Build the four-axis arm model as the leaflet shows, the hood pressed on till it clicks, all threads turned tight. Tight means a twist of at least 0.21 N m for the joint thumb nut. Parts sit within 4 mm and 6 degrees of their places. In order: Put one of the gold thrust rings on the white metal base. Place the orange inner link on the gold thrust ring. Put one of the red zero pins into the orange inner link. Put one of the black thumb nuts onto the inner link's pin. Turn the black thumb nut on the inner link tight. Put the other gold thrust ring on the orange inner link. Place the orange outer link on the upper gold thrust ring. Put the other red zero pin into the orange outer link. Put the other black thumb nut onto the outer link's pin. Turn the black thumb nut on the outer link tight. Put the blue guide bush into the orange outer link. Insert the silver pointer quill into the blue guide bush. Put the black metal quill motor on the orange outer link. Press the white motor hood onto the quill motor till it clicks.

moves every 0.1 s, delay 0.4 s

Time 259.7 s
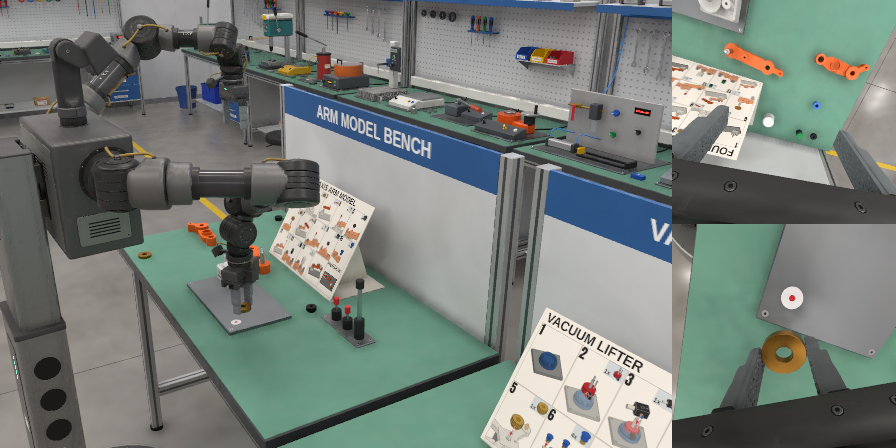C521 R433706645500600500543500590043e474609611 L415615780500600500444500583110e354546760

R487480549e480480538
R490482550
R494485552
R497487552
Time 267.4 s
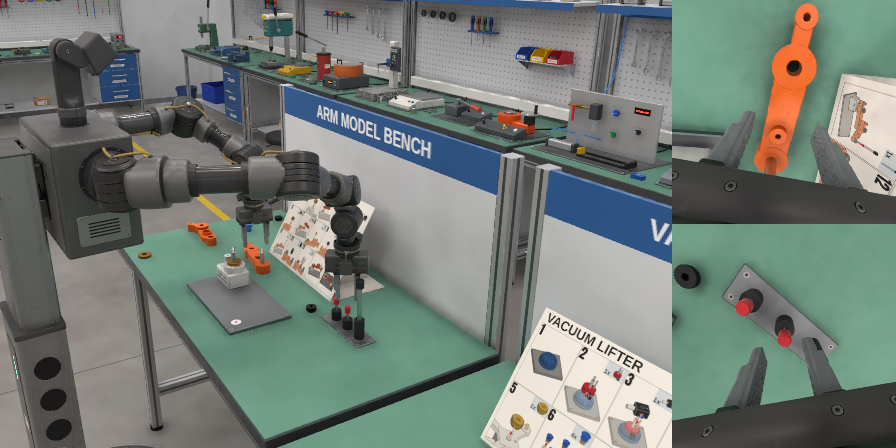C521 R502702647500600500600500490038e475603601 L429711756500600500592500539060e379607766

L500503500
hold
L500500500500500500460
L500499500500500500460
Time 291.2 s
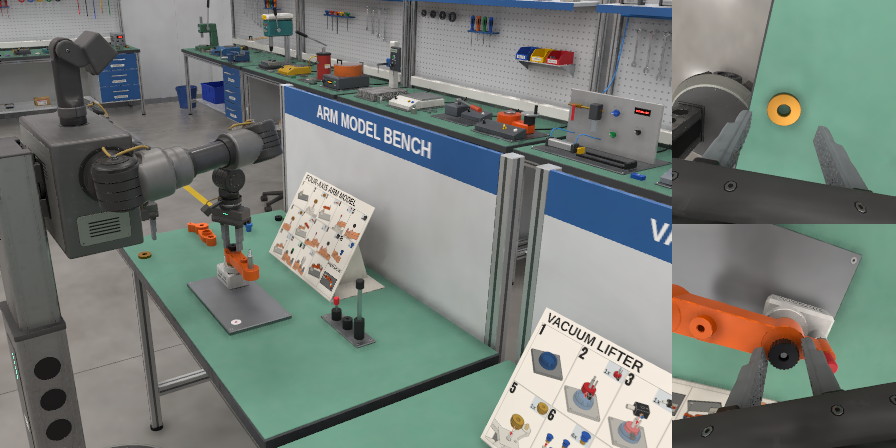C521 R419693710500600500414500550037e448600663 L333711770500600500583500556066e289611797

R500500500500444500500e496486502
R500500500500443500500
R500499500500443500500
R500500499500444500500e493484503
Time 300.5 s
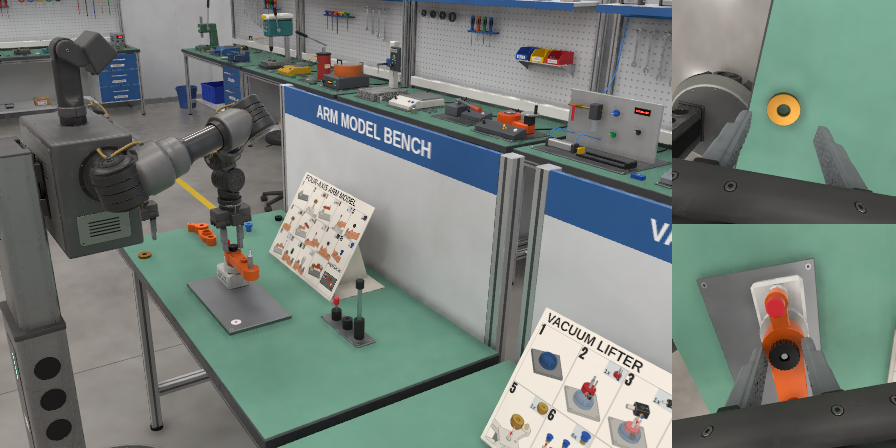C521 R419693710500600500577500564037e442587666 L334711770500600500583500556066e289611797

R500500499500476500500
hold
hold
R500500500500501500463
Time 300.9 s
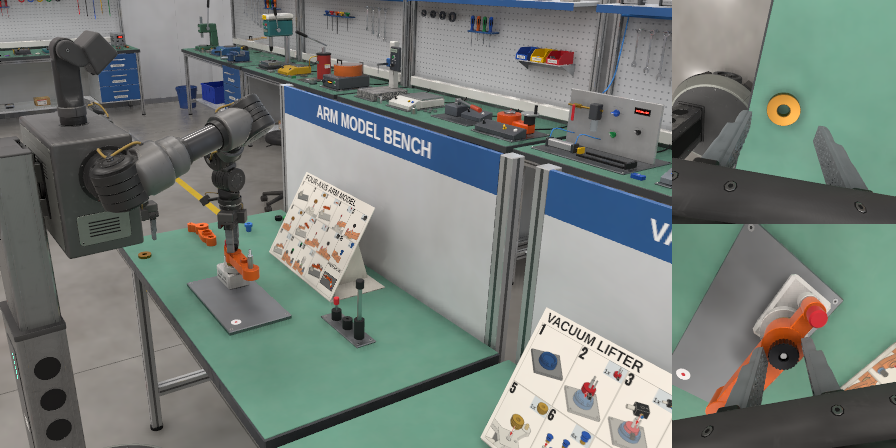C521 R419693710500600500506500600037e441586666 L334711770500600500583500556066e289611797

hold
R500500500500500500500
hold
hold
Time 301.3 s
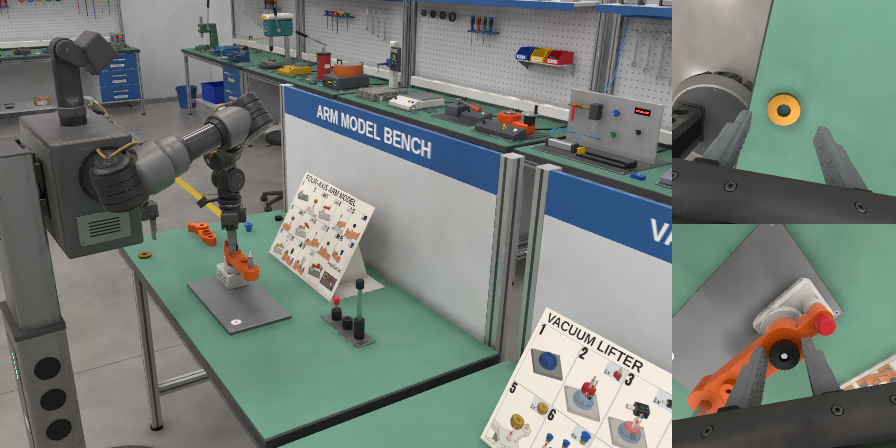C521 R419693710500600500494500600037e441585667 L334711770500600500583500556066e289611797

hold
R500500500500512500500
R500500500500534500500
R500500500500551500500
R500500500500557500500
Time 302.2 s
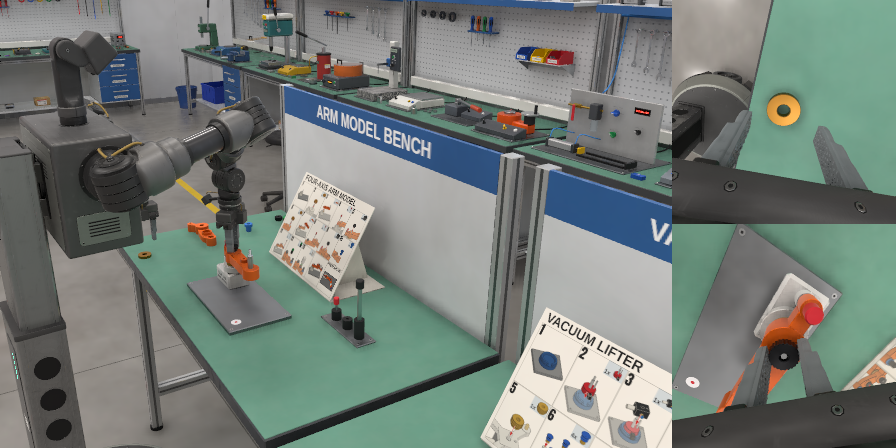C521 R419693710500600500535500594029e443589666 L334711770500600500583500556066e289611797

R500500500500557500500
R500500500500558500500e503511498
R500500500500558500500e500502500
R500500500500557500500
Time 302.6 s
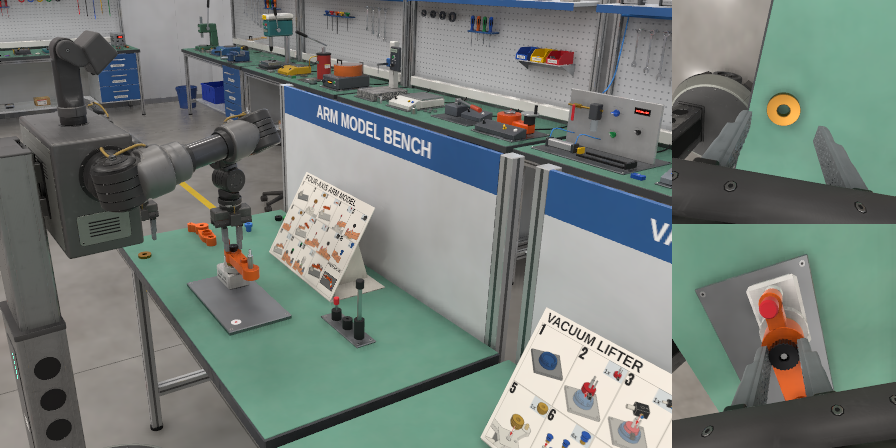C521 R419693710500600500593500537029e446595664 L334711770500600500583500556066e289611797

R500500500500557500500e500497500
R500500500500557500500
R500500500500558499500e499497501
R500500500500558499500e499500501
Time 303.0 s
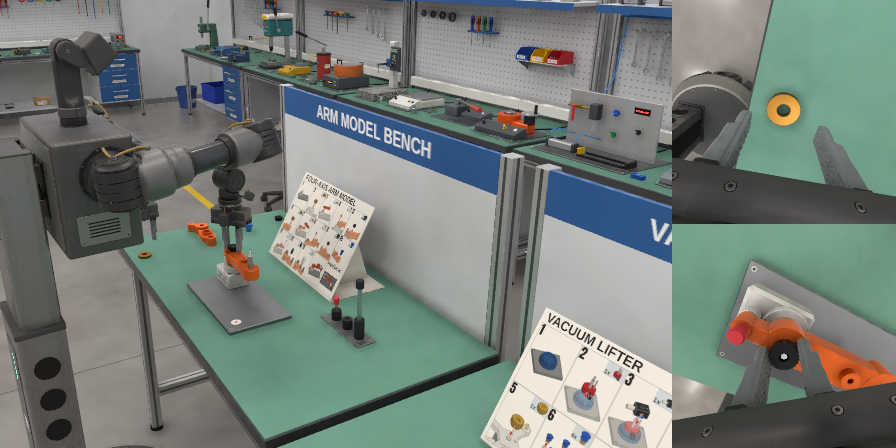C521 R419693710500600500590500456029e447599663 L334711770500600500583500556066e289611797

R500500500500558500500e500497500
R500500500500557500500e500498500
R500500500500557500500e500501500
R500500500500558500500e500501500
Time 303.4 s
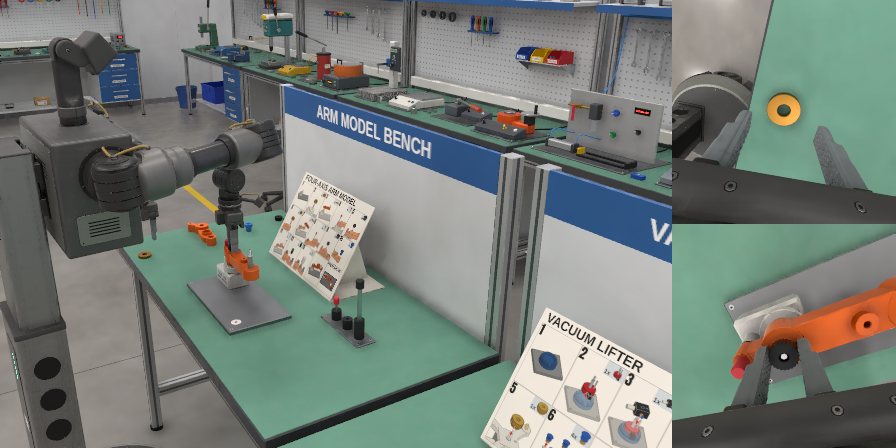C521 R419693710500600500528500404029e447599663 L334711770500600500583500556066e289611797

R500500500500557500500e500499500
R500500500500558500500e500499500
R500500500500557500500e500499500
R500500500500558500500e500499500
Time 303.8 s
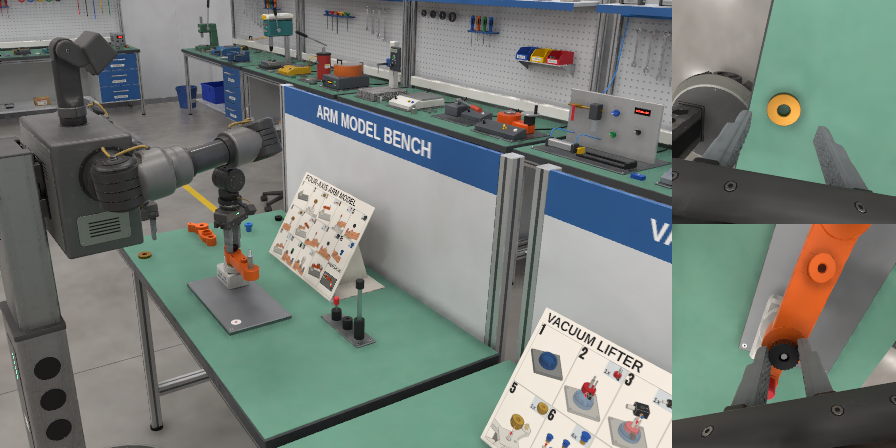C521 R419693710500600500448500415029e447599663 L334711770500600500583500556066e289611797

R500500500500558500500
R500500500500558499500
R500500500500544500500e503508498
R500500500500523500500
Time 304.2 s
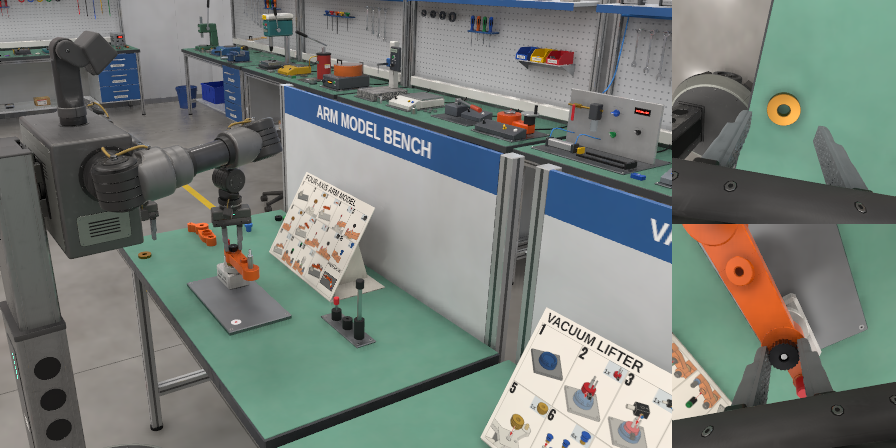C521 R419693710500600500402500481029e447599663 L334711770500600500583500556066e289611797

hold
hold
hold
R500500500500500500510
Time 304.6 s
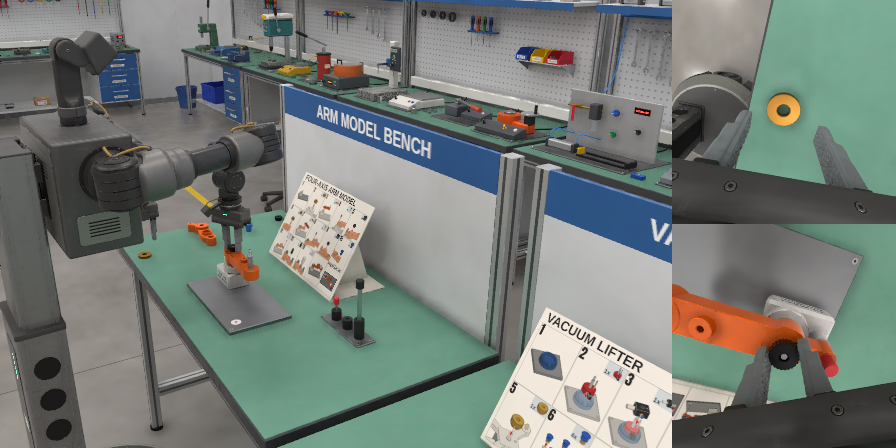C521 R419694710500600500416500554029e448602663 L334711770500600500583500556066e289611797

R500500500500500500508
hold
hold
hold
hold
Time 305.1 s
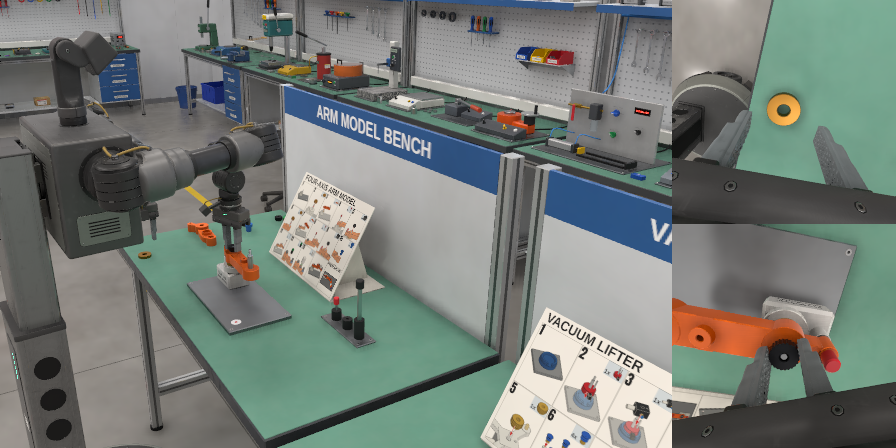C521 R419694710500600500420500559029e448602663 L334711770500600500583500556066e289611797

R500499500500487500500
R500499500500465500500
R500500500500449500500
R500500500500444500500e497486502
R500500500500443500500
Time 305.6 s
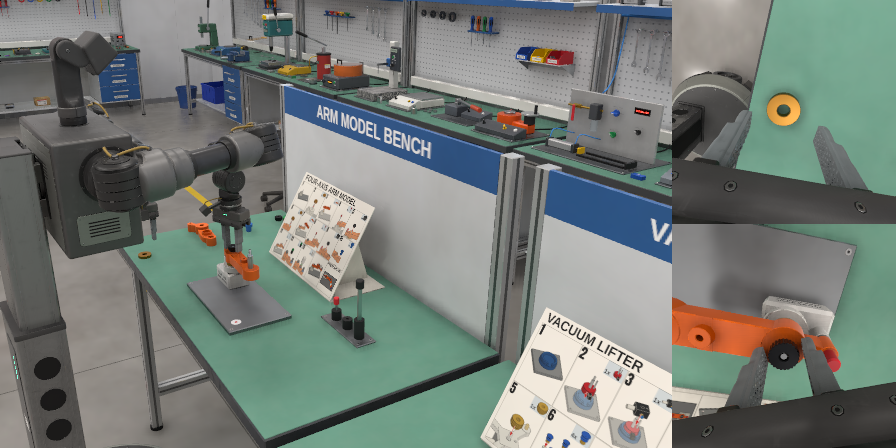C521 R419694710500600500420500559037e448602663 L334711770500600500583500556066e289611797

R500500499500443500500
R500500499500442500500e494484503
R500499500500442500500
R500499500500442500500
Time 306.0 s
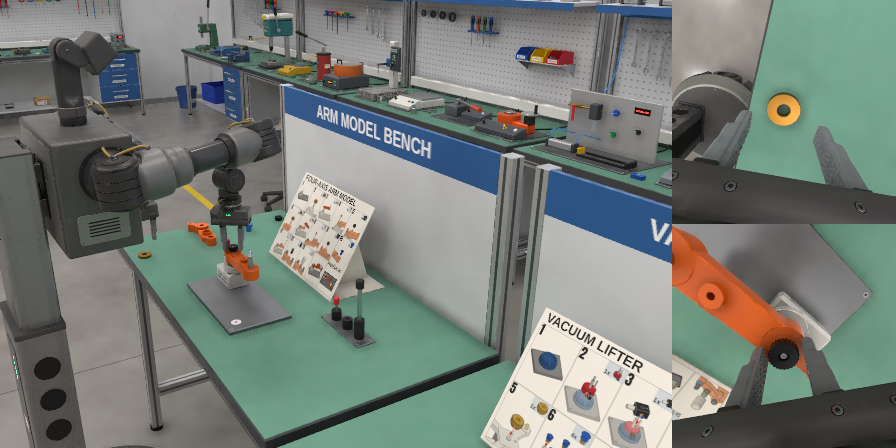C521 R419694710500600500400500500037e447598664 L334711770500600500583500556066e289611797

R500500500500444500500
R500500500500443500500e492486504
R500500500500442500500
R500499500500442500500e497493501
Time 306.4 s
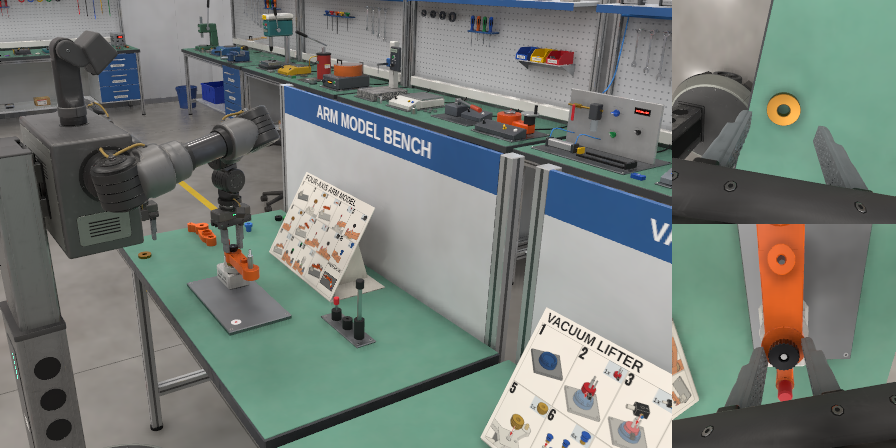C521 R419694710500600500425500434037e444592665 L334711770500600500583500556066e289611797

R500500499500443500500e501499499
R500500499500443500500e501500499
R501500500500443500500e502502499
R500500500500443500500
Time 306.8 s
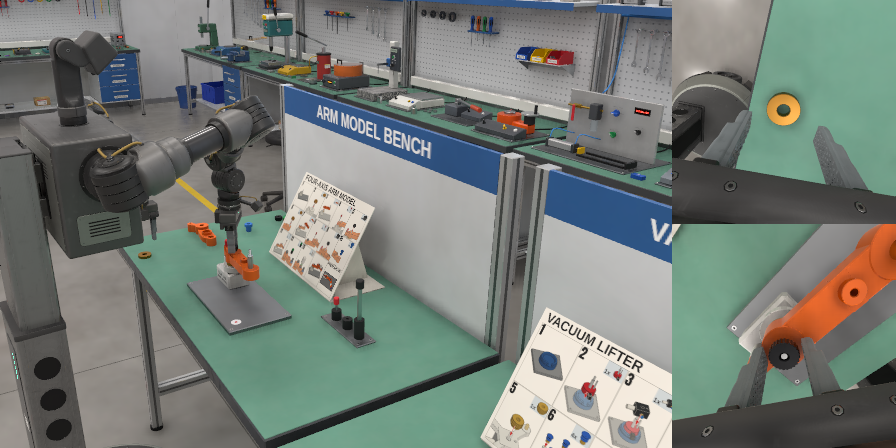C521 R419694710501600500498500400037e441586667 L334711770500600500583500556066e289611797

R500500500500442500500e500500500
R500500500500443500500e500501500
R500499500500442500500e502503499
R500499499500443500500e502503499
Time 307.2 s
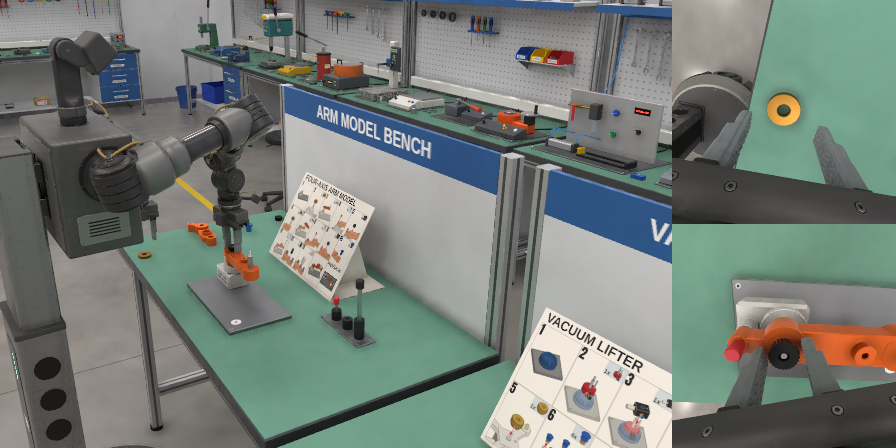C521 R419693710500600500579500439037e441586666 L334711770500600500583500556066e289611797

R500500499500443500500e501500499
R500501499499442500500e498498501
R500500500499443500500e499500501
R500499501500443500500e501503500
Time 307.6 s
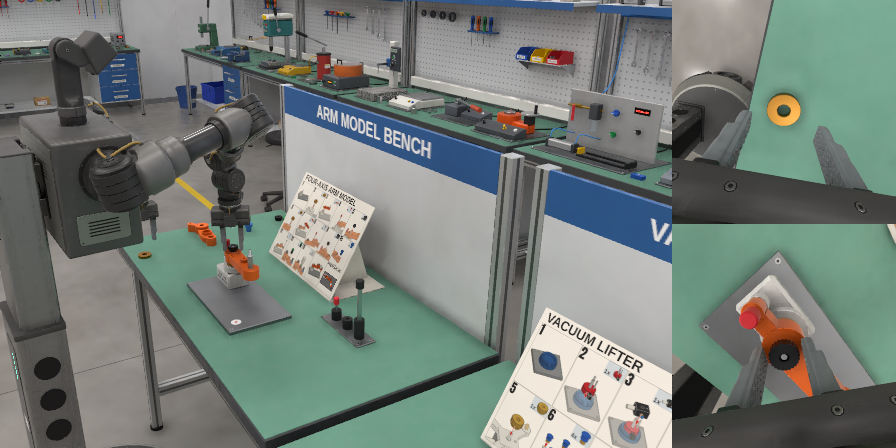C521 R419693711500600500598500518037e441586666 L334711770500600500583500556066e289611797

R500500500500443500500
R500500499500442500500
R500500499500442500500
R500499500500455500500
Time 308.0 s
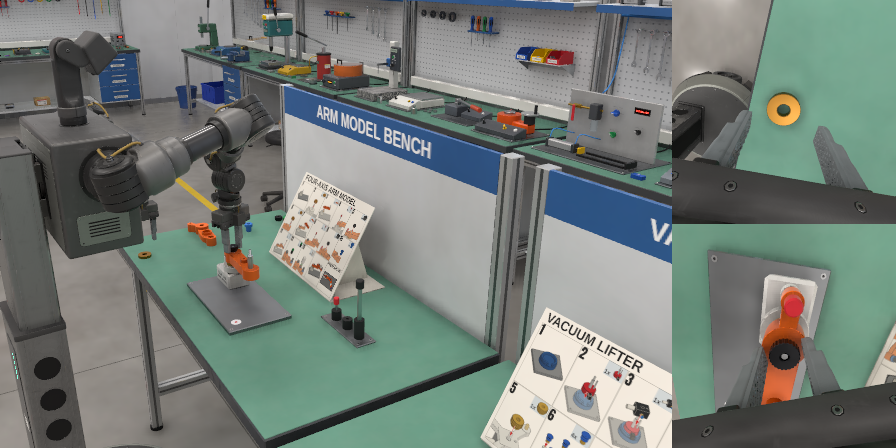C521 R419694710500600500553500585037e441586666 L334711770500600500583500556066e289611797

R500500500499478500500
R501500500500494500500
hold
R500500499500500500463
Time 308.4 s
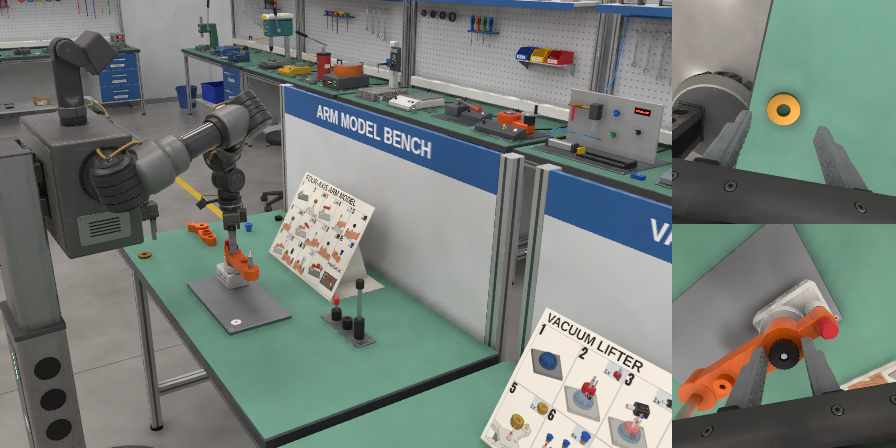C521 R419693710500600500473500596037e439584667 L334711770500600500583500556066e289611797

hold
hold
hold
R500499500500513500500
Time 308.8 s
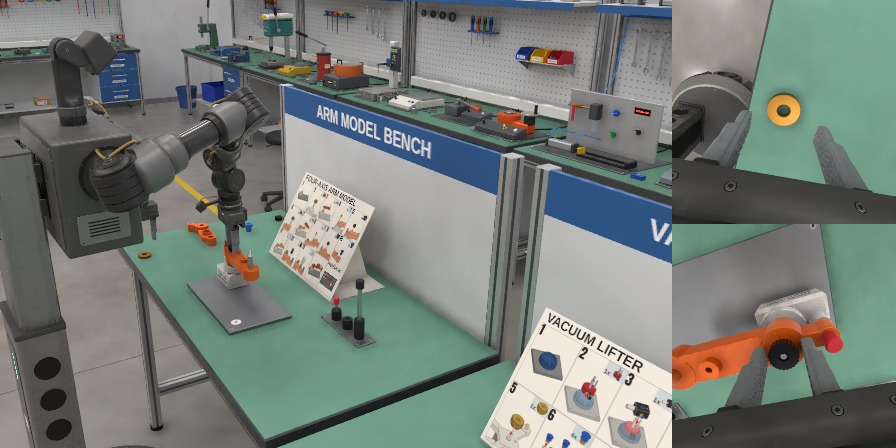C521 R419694710500600500454500589037e438582668 L334711770500600500583500556066e289611797

R500500500500535500500
R500500500500551500500
R500500500500556500500
R500500500500558500500
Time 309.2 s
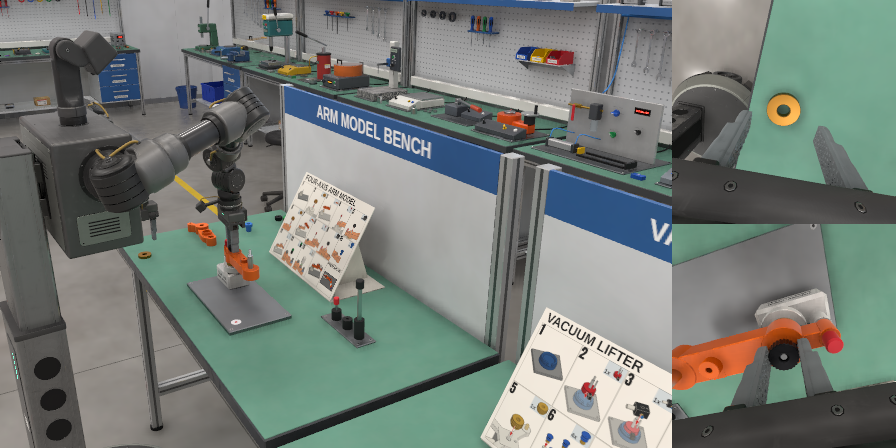C521 R419694710500600500454500589029e438582668 L334711770500600500583500556066e289611797

R500499500501558500500
R500499500501557500500
R500499500501558500500
R500499500501558500500
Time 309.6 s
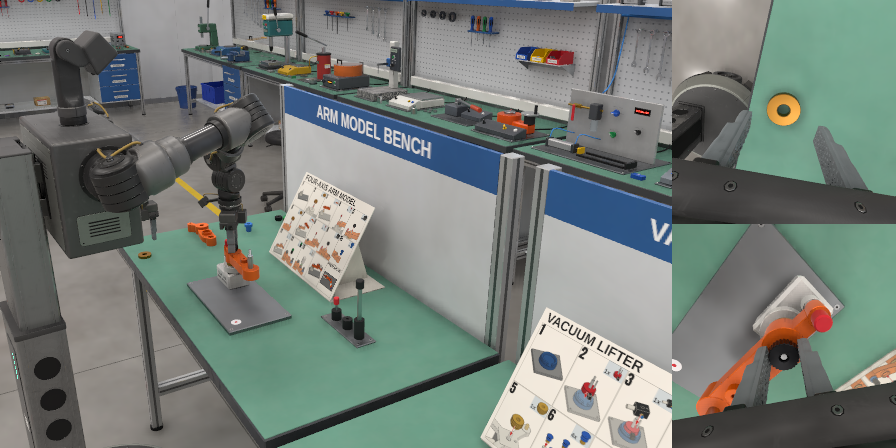C521 R419694710500600500515500599029e441587666 L334711770500600500583500556066e289611797

R500499500501558500500
R500499500500558500500
R500499500500557500500
R500500500500557500500e500503500
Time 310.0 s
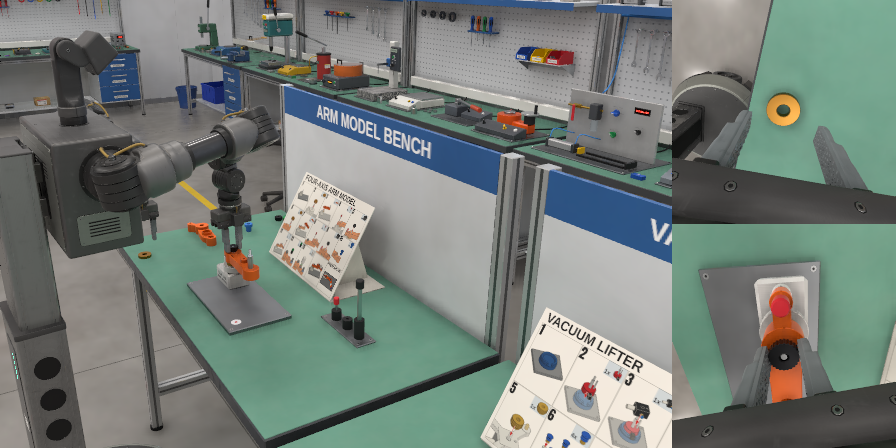C521 R419694710500600500583500555029e445593665 L334711770500600500583500556066e289611797

R500500500500557500500e500499500
R500500500500558500500e500496500
R500500500500558500500e500499500
R500500500500558500500e500500500
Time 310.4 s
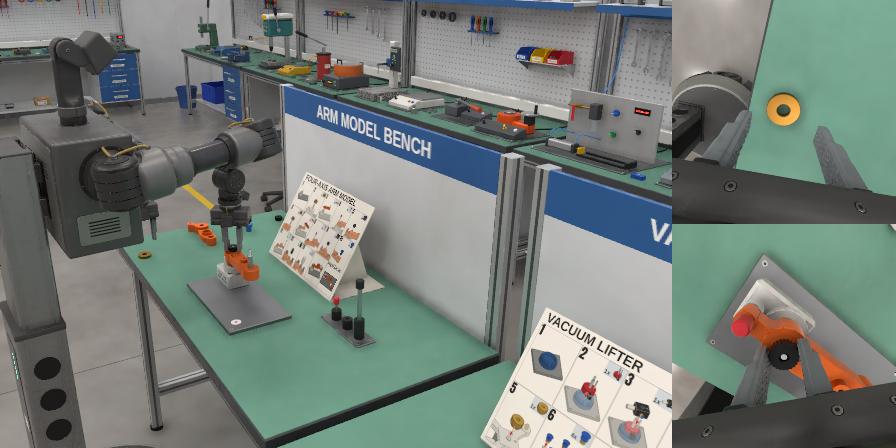C521 R419694710500600500597500476029e447600663 L334711770500600500583500556066e289611797

R500499500500558499500e499501501
R500499500500557499500e499499501
R500499500500558500500e500498500
R500499500500558500500
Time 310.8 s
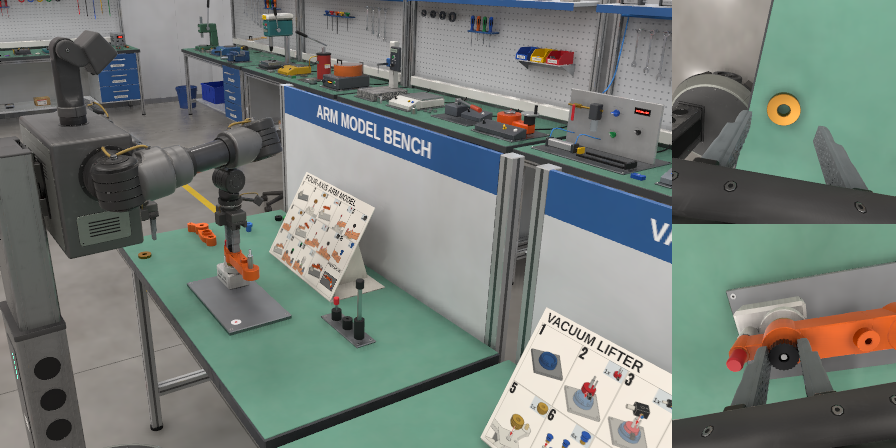C521 R419694710500600500548500412029e447599663 L334711770500600500583500556066e289611797

R500500500500558500500e500499500
R500499500501557500500
R500500500500557500500e500497500
R500500500500558500500
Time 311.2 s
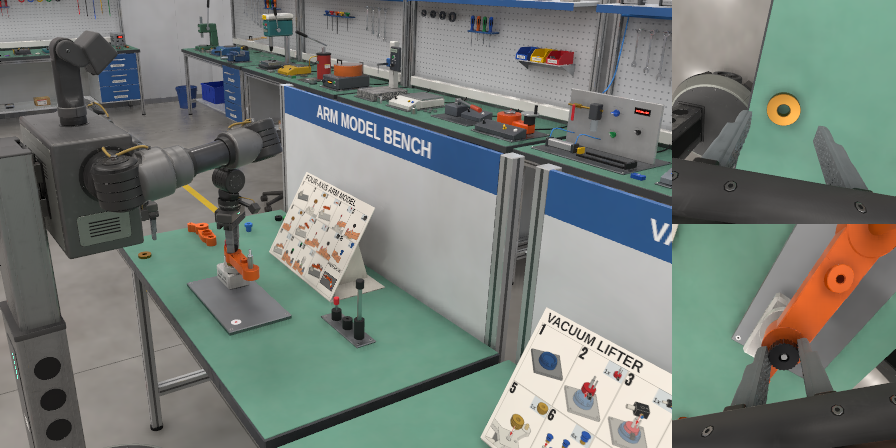C521 R419694710500600500467500406029e447599663 L334711770500600500583500556066e289611797

R500500500500557500500e500498500
R500500500500557500500e500499500
R500500500500558500500
R500500500500546500500
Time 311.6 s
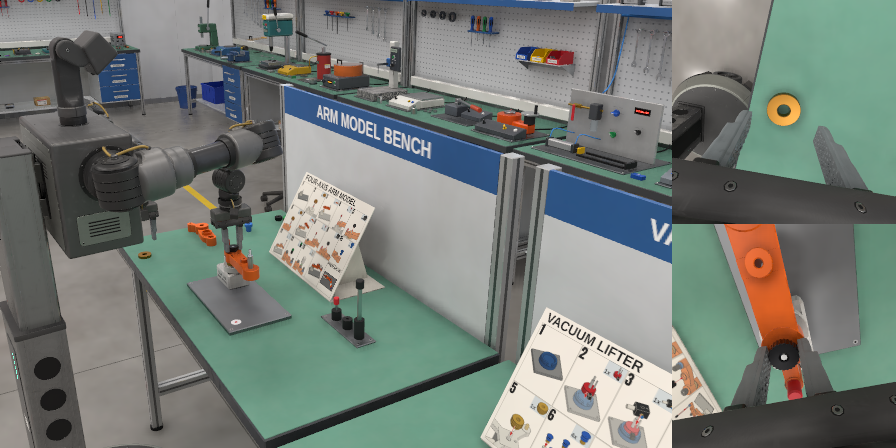C521 R419694710500600500408500461029e447600663 L334711770500600500583500556066e289611797

R500499500500523500500
hold
R500499500500501500500
hold
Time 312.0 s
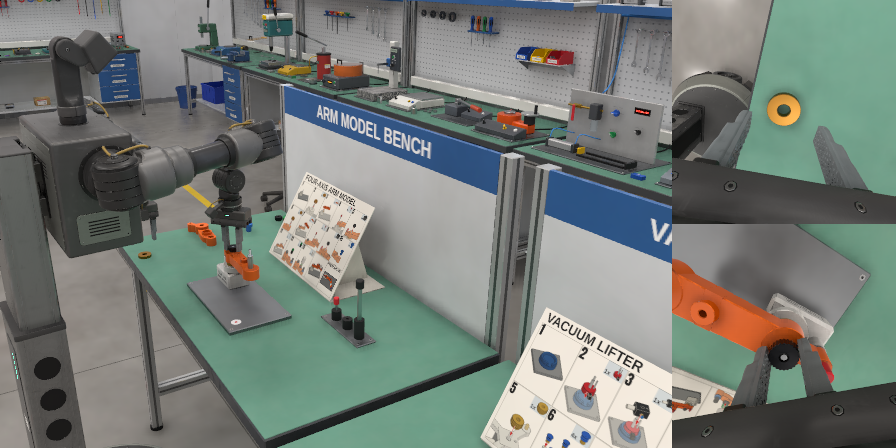C521 R419694710500600500409500541029e448601663 L333711770500600500583500556066e289611797

hold
R500499500500500500510
R500499500500500500508
hold
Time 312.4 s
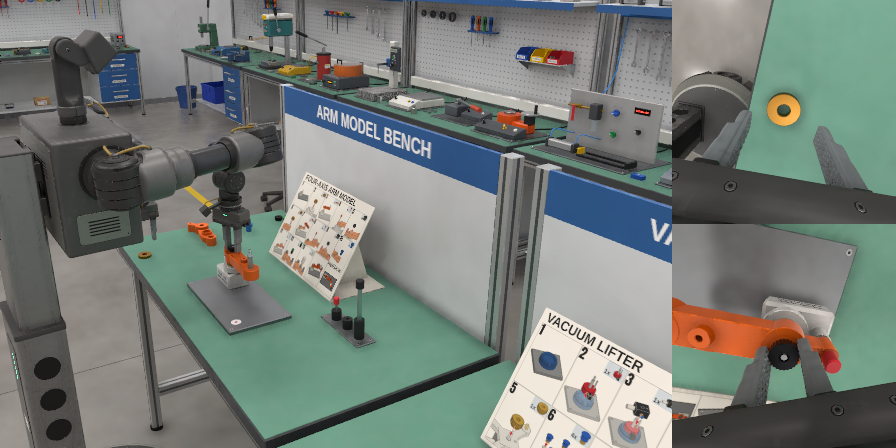C521 R419694710500600500419500559029e448603663 L334711770500600500583500556066e289611797

hold
R500501499500496500500
R500501499500477500500e497493502
R500500500500457500500
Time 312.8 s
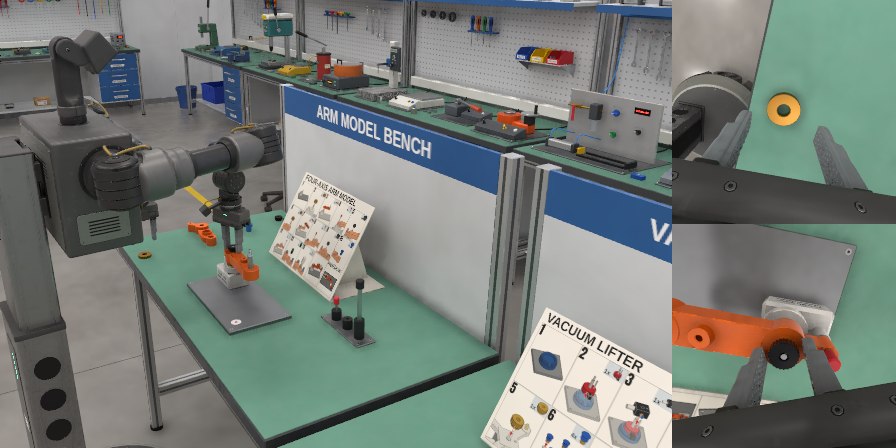C521 R419694710500600500420500559039e448602663 L334711770500600500583500556066e289611797

R499499500500446500500
R500499500500444500500e494485504
R500500499500443500500
R501500500500443500500
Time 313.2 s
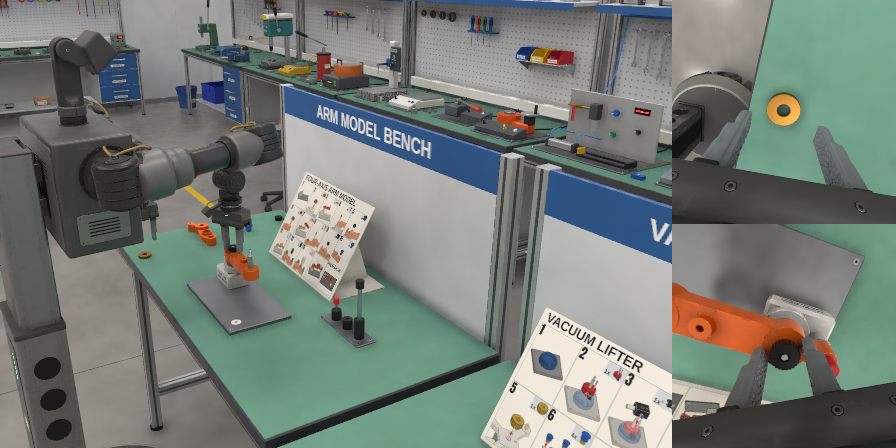C521 R419694710500600500409500541037e448601663 L334711770500600500583500556066e289611797

R500500500500444500500
R500500500500444500500e493485504
R500499500500443500500
R500499500500443500500
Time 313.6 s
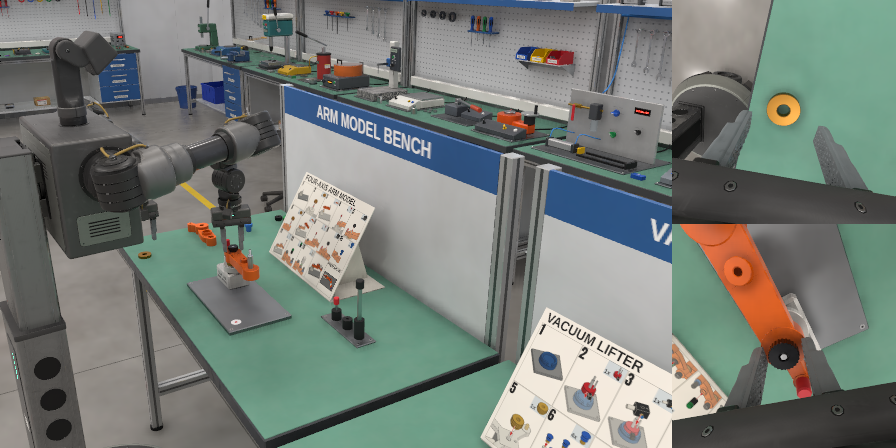C521 R419694710500600500408500462037e446596664 L334711770500600500583500556066e289611797

R500500500500444500500e491485504
R500500499500444500500e496494502
R500499499500444500500
R500500500500444500500e501500499
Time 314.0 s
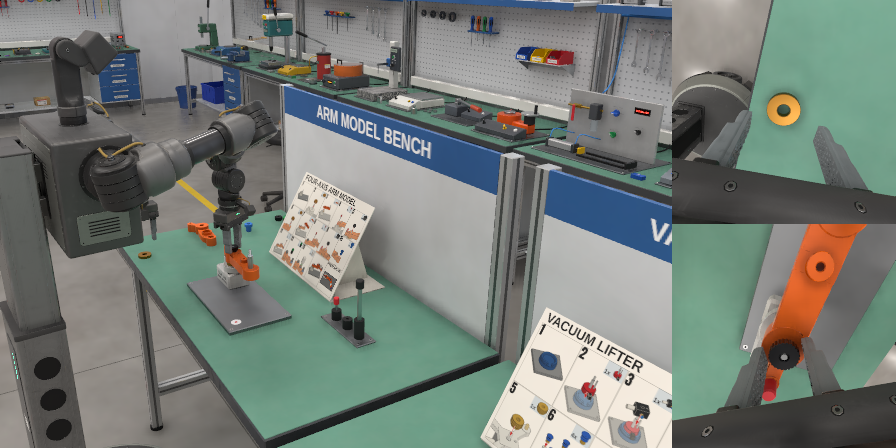C521 R419694710500600500464500407037e443590666 L334711770500600500583500556066e289611797

R500500500500443500500e500500500
R500500500500444500500e502502499
R500500500500444500500
R500500500500444500500e500500500
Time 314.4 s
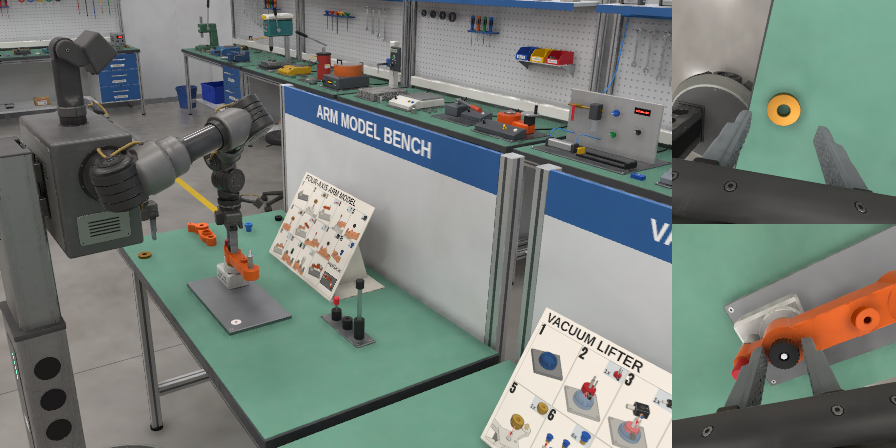C521 R419694710500600500543500410037e441586667 L334711770500600500583500556066e289611797

R500500500500444500500e502503499
R500500499500444500500e502503499
R500500499500444500500e500500500
R500500499500444500500e499498500
